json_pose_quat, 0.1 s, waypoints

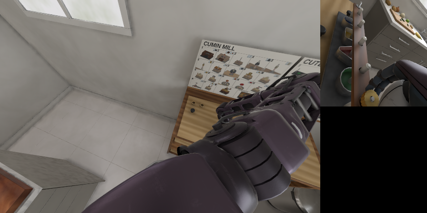R 95 -482 121, 0 0 -100, -100 -9 0, 21, tips 11 20 104, 20 53 105, 5 54 104, -8 34 48, -18 34 43. Base. Head -30 57. Camera 111 -38 765, 47 -27 -84, -50 -87 0
{"arm": {"position": [0.095, -0.482, 0.121], "rotation": [0.002, -0.739, 0.674, 0.001], "gripper": 0.021, "thumb": [0.011, 0.020, 0.104], "index": [0.020, 0.053, 0.105], "middle": [0.005, 0.054, 0.104], "ring": [-0.008, 0.034, 0.048], "little": [-0.018, 0.034, 0.043]}, "base": [0.000, 0.000, 0.000], "head": [-0.520, 0.999]}

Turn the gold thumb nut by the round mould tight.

{"arm": {"position": [0.094, -0.482, 0.122], "rotation": [0.003, -0.440, 0.898, 0.001], "gripper": 0.007, "thumb": [0.015, 0.036, 0.100], "index": [0.018, 0.045, 0.103], "middle": [0.005, 0.050, 0.103], "ring": [-0.008, 0.034, 0.049]}, "head": [-0.525, 0.996]}
